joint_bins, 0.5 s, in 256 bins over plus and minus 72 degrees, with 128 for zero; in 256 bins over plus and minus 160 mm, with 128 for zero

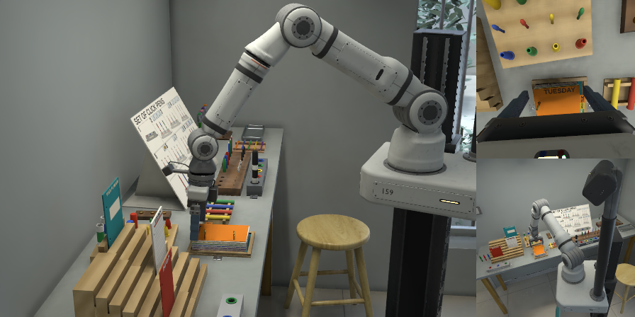R joints 53 51 95 -1 29 17, 415 -472 835, 4 -7 -100, -93 -36 -1, 110. Torso joints 554. Base. Camera 1723 303 1531, -85 -43 -32, -45 89 0

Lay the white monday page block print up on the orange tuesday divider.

128 122 134 132 119 126 255 128 128 128 128
